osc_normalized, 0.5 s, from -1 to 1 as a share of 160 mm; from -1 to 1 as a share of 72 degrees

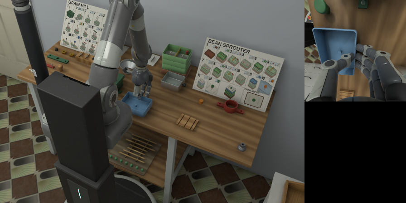R 444 42 48, -5 0 -100, 100 7 -5, 0, tips 0 -12 176, 30 10 178, 0 9 179, -30 9 178. Base. Camera -669 -621 1282, 63 33 -70, 48 -87 2

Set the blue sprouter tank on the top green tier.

[0.059, -0.008, 0.250, 0.001, 0.008, -0.076, 1.00, 0.000, 0.041, -0.026, 0.000, -0.025, -0.014, 0.000, -0.026, -0.015, 0.000, -0.025, -0.014, 0.000, 0.000, 0.000]
